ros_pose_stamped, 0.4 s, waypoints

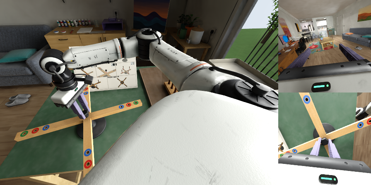R 496 -167 118, 0 0 -100, -41 91 0, 30. L 2 657 388, 90 42 -7, 42 -91 0, 128. Base. Head -55 44. Camera 117 -67 539, 41 -59 -69, -82 -57 0
right_pose: {position: {x: 0.4956, y: -0.1670, z: 0.1185}, orientation: {x: 0.209, y: -0.978, z: -0.002, w: 0.000}}
right_gripper: {position: 0.0299}
left_pose: {position: {x: 0.0020, y: 0.6571, z: 0.3881}, orientation: {x: -0.715, y: -0.158, z: -0.665, w: 0.150}}
left_gripper: {position: 0.1280}
base: {forward: 0.0000, left: 0.0000, turn_left: 0.000}
head: {pan: -0.960, tilt: 0.767}

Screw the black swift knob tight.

right_pose: {position: {x: 0.4952, y: -0.1668, z: 0.1185}, orientation: {x: -0.093, y: -0.996, z: -0.002, w: 0.000}}
right_gripper: {position: 0.0004}
left_pose: {position: {x: 0.0015, y: 0.6570, z: 0.3880}, orientation: {x: -0.715, y: -0.155, z: -0.666, w: 0.146}}
base: {forward: 0.0000, left: 0.0000, turn_left: -0.001}
head: {pan: -0.958, tilt: 0.767}
